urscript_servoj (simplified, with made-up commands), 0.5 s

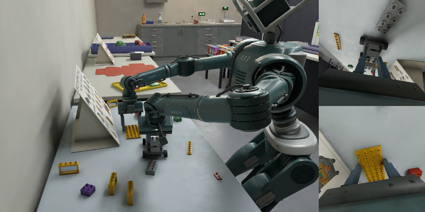R joints 82 -2 -93 38 -83 79 -73, 580 14 15, -7 17 -98, -93 -36 1, 62. L joints 102 69 -114 111 114 -52 132, 435 225 81, 11 -53 -84, 98 21 0, 30. Torso joints 294. Base. Camera 292 1053 533, 14 -92 -36, -99 -15 0
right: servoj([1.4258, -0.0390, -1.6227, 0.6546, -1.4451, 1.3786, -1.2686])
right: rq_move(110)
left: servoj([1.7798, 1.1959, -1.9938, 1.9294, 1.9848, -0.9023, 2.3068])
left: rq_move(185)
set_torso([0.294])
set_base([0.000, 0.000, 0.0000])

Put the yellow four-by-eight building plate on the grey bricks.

right: servoj([1.4223, -0.0413, -1.6236, 0.6494, -1.4464, 1.3748, -1.2716])
right: rq_move(133)
left: servoj([1.7617, 1.1918, -1.9985, 1.9275, 1.9766, -0.8836, 2.3024])
left: rq_move(253)
set_base([0.000, 0.000, 0.0001])
